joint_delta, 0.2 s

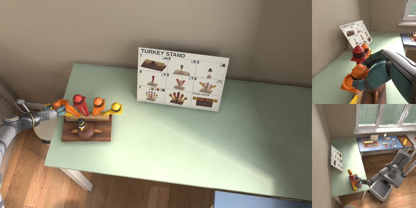R joints 20 40 0 91 101 -48 -1, 540 -328 227, 59 -42 -68, -58 -81 0, 38, tips 13 14 104, 17 64 105, 3 65 106. Torso joints 587. Base. Camera -206 -438 1474, 39 -20 -90, -49 -87 -2

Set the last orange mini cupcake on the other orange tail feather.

R500502499498497502502498t500500500i500500500m500499500 B500500500
